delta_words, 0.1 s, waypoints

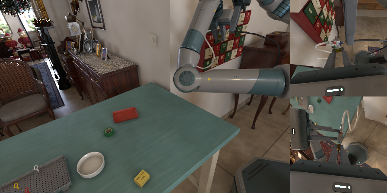R 429 152 835, -29 87 -39, 57 49 66, 11. L 377 185 843, 46 73 51, 77 -4 -64, 24. Camera 580, -5 51 86, 100 9 0

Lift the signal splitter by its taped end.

R left 5 away 3 tipaway 0 close 11 L down 1 close 23
